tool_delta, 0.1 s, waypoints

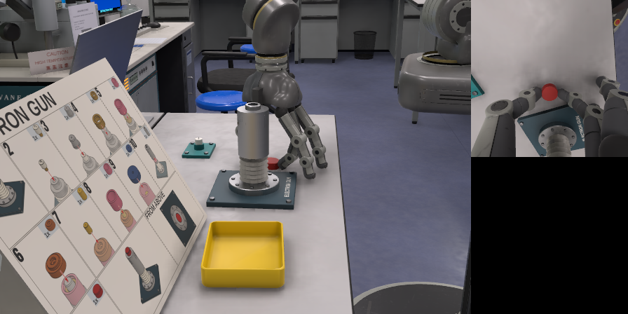R 62 404 1098, 0 100 0, 87 0 -50, 29, tips 0 -26 176, 30 95 176, 0 26 178, -30 95 176. Camera 427, -1 34 94, 100 2 0

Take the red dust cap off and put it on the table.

R500500501500500500502t500498500i500500500m500502500r500500500
